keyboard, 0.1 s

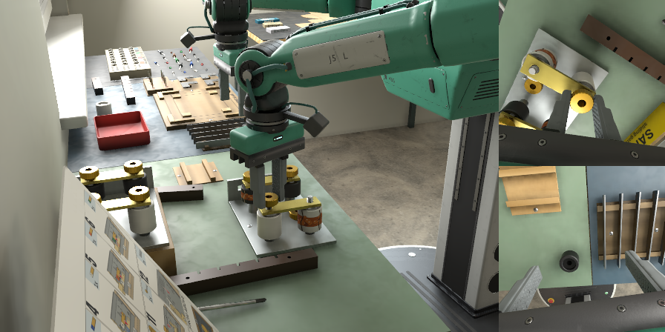R -45 383 1163, 0 100 -1, -37 0 93, 110. L 19 417 787, 0 100 0, -79 0 -61, 28. Base. Camera 504, -1 42 91, 100 3 0

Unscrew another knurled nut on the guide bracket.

L> d1 e12 z12
